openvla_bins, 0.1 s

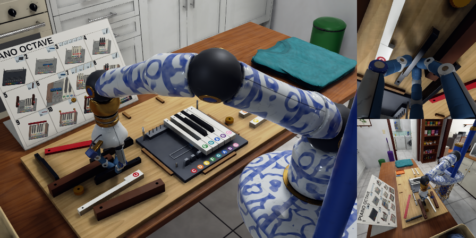R -174 125 1047, 2 81 59, -65 -44 62, 7, tips 0 -17 147, 5 6 146, -9 6 145. Base. Camera 765, -2 -81 -59

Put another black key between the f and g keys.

128 126 127 128 128 128 0 128 128 128 128 128 128 128 128 128 128 128 128
